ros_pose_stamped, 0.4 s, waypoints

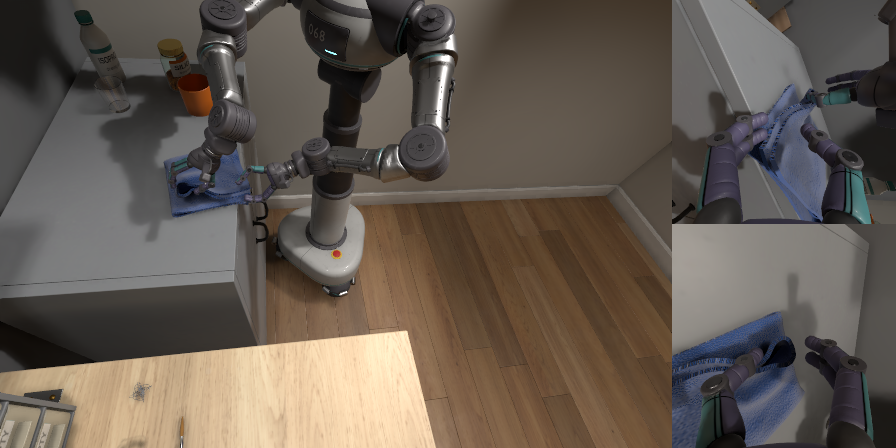R 491 -34 968, 55 -33 -77, 56 -53 63, 34, tips 0 -23 96, 8 22 97, -8 23 97. L 408 35 940, 84 -47 -28, -6 -58 81, 26, tips 0 19 96, 8 -18 97, -8 -18 97. Camera 676 415 1480, -50 -28 -82, -61 79 10
right_pose: {position: {x: 0.4907, y: -0.0340, z: 0.9677}, orientation: {x: 0.852, y: 0.395, z: 0.193, w: 0.283}}
right_gripper: {position: 0.0343}
right_thumb: {thumb_x: 0.0000, thumb_y: -0.0231, thumb_z: 0.0959}
right_index: {index_x: 0.0076, index_y: 0.0223, index_z: 0.0967}
right_middle: {middle_x: -0.0076, middle_y: 0.0226, middle_z: 0.0966}
left_pose: {position: {x: 0.4075, y: 0.0351, z: 0.9397}, orientation: {x: 0.774, y: 0.197, z: 0.436, w: 0.414}}
left_gripper: {position: 0.0265}
left_thumb: {thumb_x: 0.0000, thumb_y: 0.0194, thumb_z: 0.0959}
left_index: {index_x: 0.0076, index_y: -0.0182, index_z: 0.0966}
left_middle: {middle_x: -0.0076, middle_y: -0.0184, middle_z: 0.0966}

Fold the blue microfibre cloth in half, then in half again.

right_pose: {position: {x: 0.4857, y: -0.0195, z: 1.0139}, orientation: {x: 0.881, y: 0.327, z: 0.216, w: 0.264}}
right_gripper: {position: 0.0345}
right_thumb: {thumb_x: 0.0000, thumb_y: -0.0224, thumb_z: 0.0960}
right_index: {index_x: 0.0076, index_y: 0.0226, index_z: 0.0968}
right_middle: {middle_x: -0.0076, middle_y: 0.0229, middle_z: 0.0966}
left_pose: {position: {x: 0.4013, y: 0.0693, z: 0.9516}, orientation: {x: 0.774, y: 0.197, z: 0.436, w: 0.414}}
left_gripper: {position: 0.0262}
left_thumb: {thumb_x: 0.0000, thumb_y: 0.0197, thumb_z: 0.0957}
left_index: {index_x: 0.0076, index_y: -0.0180, index_z: 0.0966}
